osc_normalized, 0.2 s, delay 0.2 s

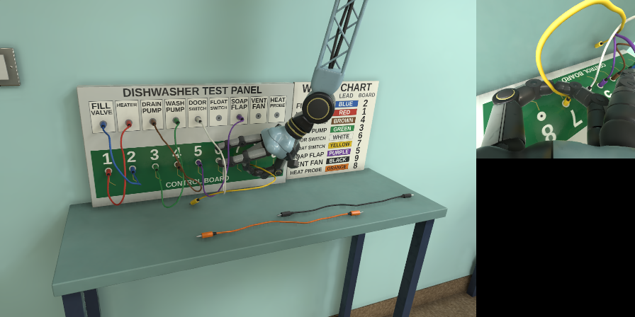R 769 -8 80, 54 31 -78, 24 84 49, 0, tips 0 -13 158, 30 120 161, 0 7 161, -30 124 157. Camera 117 626 450, 70 -62 -34, -66 -75 3

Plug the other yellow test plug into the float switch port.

[-0.117, -0.207, 0.063, -0.025, 0.037, 0.027, 1.00, 0.000, 0.018, 0.003, 0.000, 0.000, 0.000, 0.000, 0.000, 0.000, 0.000, 0.000, 0.000]
